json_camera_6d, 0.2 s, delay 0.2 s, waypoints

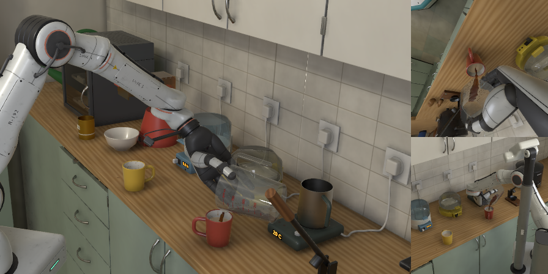R 73 133 1410, 62 47 -64, 22 67 71, 114, tips 21 5 177, 30 147 178, 6 134 177, -18 134 173, -39 134 153. Camera 797, 3 -93 -36
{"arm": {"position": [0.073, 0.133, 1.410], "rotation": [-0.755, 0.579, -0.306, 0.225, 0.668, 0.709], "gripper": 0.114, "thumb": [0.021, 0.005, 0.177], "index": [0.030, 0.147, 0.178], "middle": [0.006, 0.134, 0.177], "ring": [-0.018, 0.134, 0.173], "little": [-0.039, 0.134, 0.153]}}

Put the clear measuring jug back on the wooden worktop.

{"arm": {"position": [0.070, 0.130, 1.412], "rotation": [-0.730, 0.605, -0.317, 0.271, 0.683, 0.679], "gripper": 0.099, "thumb": [0.023, 0.035, 0.176], "index": [0.030, 0.131, 0.181], "middle": [0.006, 0.120, 0.176], "ring": [-0.018, 0.134, 0.173], "little": [-0.040, 0.135, 0.152]}}
